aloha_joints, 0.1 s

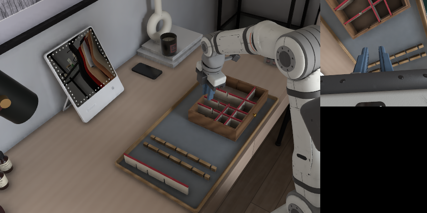R joints 4 17 104 0 51 -93, 577 -37 973, 13 -1 -99, -99 2 -13, 20. Torso joints 412. Camera -195 535 1779, 67 -33 -67, -49 -87 -6
[0.070, 0.296, 1.820, -0.002, 0.893, -1.618, 0.18, 0.412]

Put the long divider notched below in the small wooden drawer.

[-0.004, 0.248, 1.895, 0.003, 0.816, -1.386, 0.18, 0.412]
